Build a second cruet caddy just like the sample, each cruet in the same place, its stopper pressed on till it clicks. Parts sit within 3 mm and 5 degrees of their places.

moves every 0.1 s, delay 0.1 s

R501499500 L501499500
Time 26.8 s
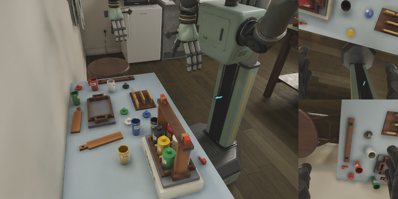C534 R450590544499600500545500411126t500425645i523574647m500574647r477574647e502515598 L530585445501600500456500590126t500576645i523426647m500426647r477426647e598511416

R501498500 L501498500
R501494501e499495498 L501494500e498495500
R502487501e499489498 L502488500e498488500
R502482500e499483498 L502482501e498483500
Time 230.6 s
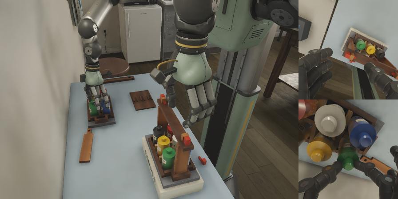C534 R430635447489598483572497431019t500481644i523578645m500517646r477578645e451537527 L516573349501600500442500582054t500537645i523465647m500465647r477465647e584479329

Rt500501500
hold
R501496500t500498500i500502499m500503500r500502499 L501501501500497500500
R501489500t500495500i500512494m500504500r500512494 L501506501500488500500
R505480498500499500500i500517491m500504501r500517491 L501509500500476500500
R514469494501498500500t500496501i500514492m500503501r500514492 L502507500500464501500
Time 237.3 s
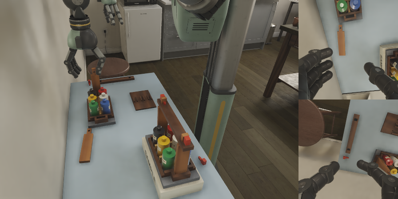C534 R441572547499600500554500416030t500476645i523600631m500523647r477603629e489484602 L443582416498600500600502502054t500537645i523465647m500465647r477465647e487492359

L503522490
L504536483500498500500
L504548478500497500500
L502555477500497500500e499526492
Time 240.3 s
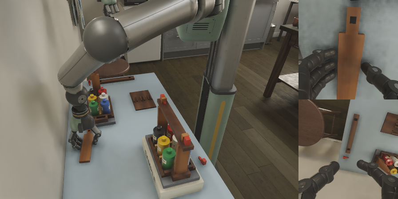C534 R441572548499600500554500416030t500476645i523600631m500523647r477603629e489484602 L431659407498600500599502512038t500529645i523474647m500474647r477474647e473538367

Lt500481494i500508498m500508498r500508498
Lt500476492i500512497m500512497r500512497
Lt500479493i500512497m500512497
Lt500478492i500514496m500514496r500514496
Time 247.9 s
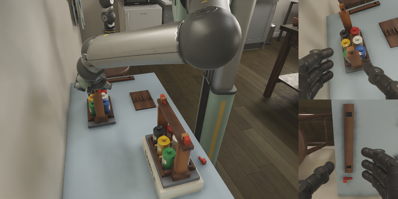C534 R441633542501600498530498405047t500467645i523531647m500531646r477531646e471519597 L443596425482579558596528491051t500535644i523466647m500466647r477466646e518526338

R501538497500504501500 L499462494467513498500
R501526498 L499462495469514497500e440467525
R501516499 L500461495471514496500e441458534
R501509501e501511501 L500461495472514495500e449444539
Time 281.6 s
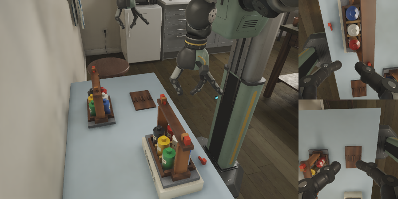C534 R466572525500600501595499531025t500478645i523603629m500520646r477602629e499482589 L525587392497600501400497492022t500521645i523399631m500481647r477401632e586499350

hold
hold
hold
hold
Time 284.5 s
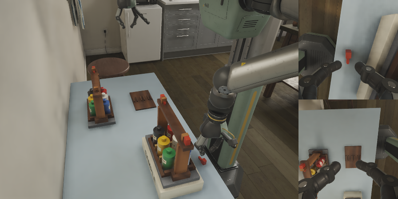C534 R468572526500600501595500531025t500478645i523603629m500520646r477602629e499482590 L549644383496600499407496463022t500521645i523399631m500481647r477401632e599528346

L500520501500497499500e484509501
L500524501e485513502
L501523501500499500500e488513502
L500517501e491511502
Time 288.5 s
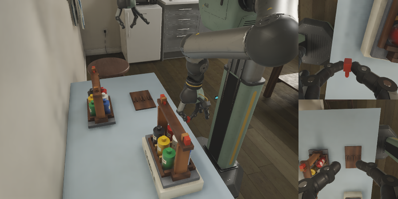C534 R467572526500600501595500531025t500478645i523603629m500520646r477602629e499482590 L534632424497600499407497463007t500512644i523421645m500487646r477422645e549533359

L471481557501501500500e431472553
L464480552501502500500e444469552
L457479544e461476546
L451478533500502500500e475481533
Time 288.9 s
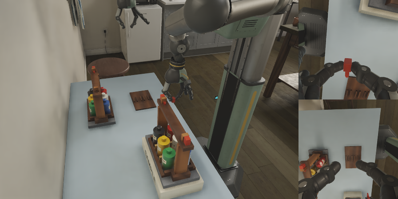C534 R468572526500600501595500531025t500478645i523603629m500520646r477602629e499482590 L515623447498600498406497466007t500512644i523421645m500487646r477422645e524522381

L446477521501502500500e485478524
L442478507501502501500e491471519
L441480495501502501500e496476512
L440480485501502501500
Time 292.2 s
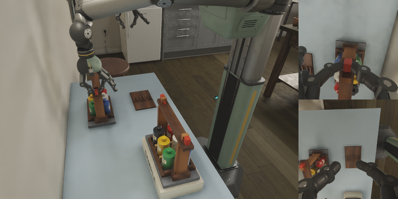C534 R468572526500600501595500531025t500478645i523603629m500520646r477602629e499482590 L441613435508600500404508474007t500512644i523422645m500487646r477422645e508519426

L501500505
L501500505
L501500505
L501500505
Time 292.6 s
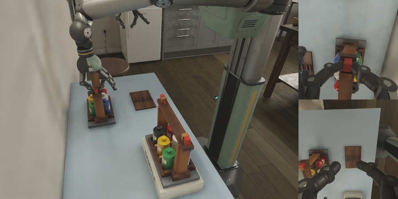C534 R468572526500600501595500531025t500478645i523603629m500520646r477602629e499482590 L440613438508600500404508474007t500512644i523422645m500487646r477422645e507520429

L502500504
hold
L503499499
L503500499
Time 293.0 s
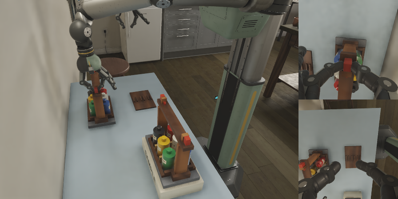C534 R468572526500600501595500532025t500478645i523603629m500520646r477602629e499482590 L440612438508600499404508474007t500512644i523422645m500487646r477422645e507520429

L503500500
hold
hold
hold
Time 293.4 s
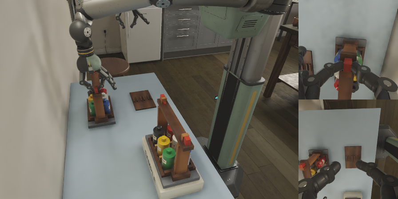C534 R468572526500600501595500531025t500478645i523603629m500520646r477602629e499482590 L440612438508600499404508474007t500512644i523422645m500487646r477422645e507520429

L503500500t500486494m500525487
L504500499t500496498m500508497
Lt500501500m500500501
L503500499m500499500
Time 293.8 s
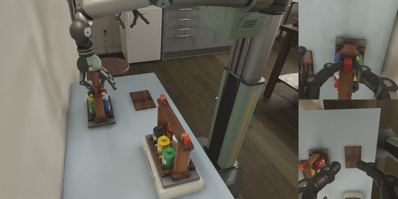C534 R468572526500600501595500531025t500478645i523603629m500520646r477602629e499482590 L440613438508600500404508474010t500513644i523422645m500486647r477422645e507520428

Lt500501500
Lm500500499
Lt500503500m500498499
hold
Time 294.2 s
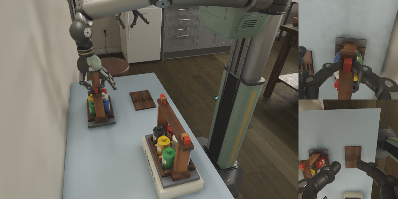C534 R467572526500600501595500531025t500478645i523603629m500520646r477602629e499482590 L440613438508600500404508474013t500515644i523422645m500484646r477422645e507520428

hold
Li500494497r500494497
L504499498t500501500i500490495r500490495
L505499497t500501500i500489494r500489494
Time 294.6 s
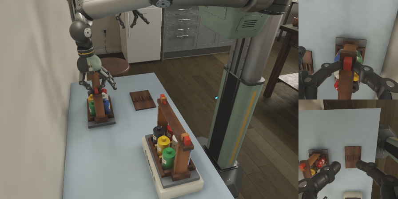C534 R468572526500600501595500531025t500478645i523603629m500520646r477602629e499482590 L440613438508600500404508474017t500517644i523418643m500483646r477417643e507520428

Lt500501500i500487492r500487492
Lt500501500i500489492r500489492
Li500490492m500500501r500490493
Lt500501501i500492494r500493494
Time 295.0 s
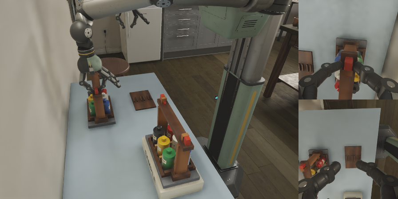C534 R468572526500600501595500531025t500478645i523603629m500520646r477602629e499482590 L441613438508600500404508474018t500518644i523404635m500483646r477403634e507519427

L503498499t500504500i500494495m500498500r500495496
L503491499t500505500m500497500r500497497
L504482498t500504500r500498498
L509470496i500499499
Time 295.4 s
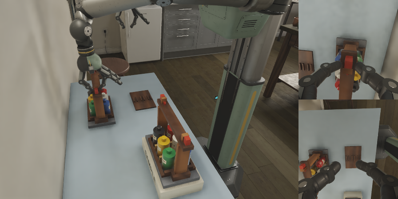C534 R467572526500600501595500531025t500478645i523603629m500520646r477602629e499482590 L441608437508600499404508474024t500522645i523398630m500480647r477398630e508516426

L518461492i500499499m500498500r500499499
L531465483t500505500m500495500
L542473477t500507500m500492500
L543482476e522478450
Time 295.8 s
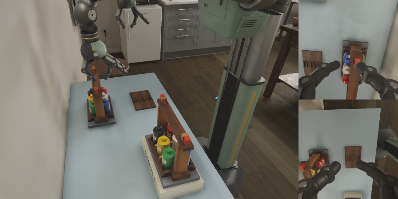C534 R468572526500600500595500531025t500478645i523603629m500520646r477602629e499482590 L452595431507600499404507474032t500526645i523398629m500476647r477398629e514503405

L538491479501500499500m500496500e521481463
L525498488e513489480
L511500496
hold
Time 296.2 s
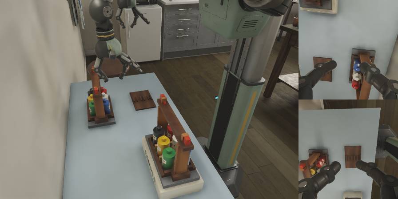C534 R468571526500600501595500531025t500478645i523603629m500520646r477602629e499482590 L463593425508600500404508474039t500529645i523398629m500472647r477398629e521497394

hold
hold
hold
hold
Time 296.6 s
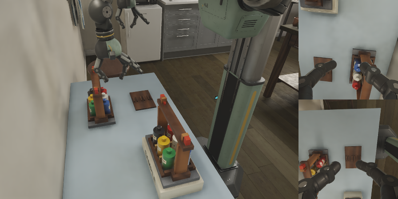C534 R467572526500600501595500531025t500478645i523603629m500520646r477602629e499482590 L463593426509600500404508474040t500529645i523398629m500472647r477398629e521497394

L501499499
hold
hold
hold
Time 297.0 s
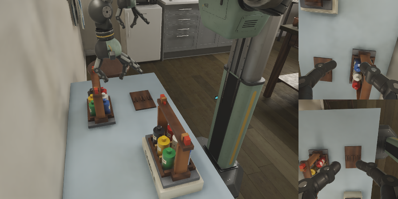C534 R468572526500600501595500531025t500478645i523603629m500520646r477602629e499482590 L463593426509600500404508474040t500529645i523398629m500472647r477398629e521497394

hold
L502499500
hold
hold
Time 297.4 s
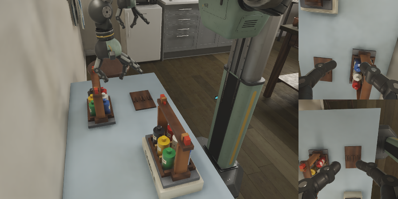C534 R468572526500600501595500531025t500478645i523603629m500520646r477602629e499482590 L463593426509600500404508474040t500529645i523398629m500472647r477398629e521497394

hold
hold
hold
hold
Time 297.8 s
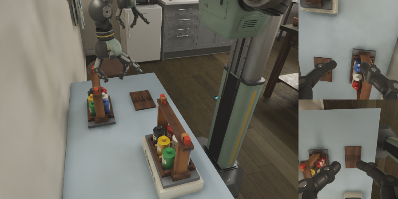C534 R468572526500600501595500531025t500478645i523603629m500520646r477602629e499482590 L463593426509600500404508474040t500529645i523398629m500472647r477398629e521497394

done
